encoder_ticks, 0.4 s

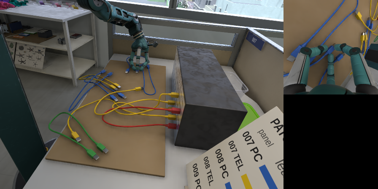R joints -16 24 47 -39 -67 -150, 450 -12 28, -39 -44 -81, -92 27 29, 23, tips 0 -18 152, 18 10 152, -17 10 152. Torso joints 763. Base. Camera -55 -687 442, 52 64 -57, 81 -59 7
1871,2324,2588,1609,1284,342,23,0,-18,152,18,10,152,-17,10,152,763,0,0,2048

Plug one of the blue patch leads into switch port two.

1871,2323,2581,1610,1290,348,14,0,-14,152,14,7,152,-13,8,152,762,0,0,2048
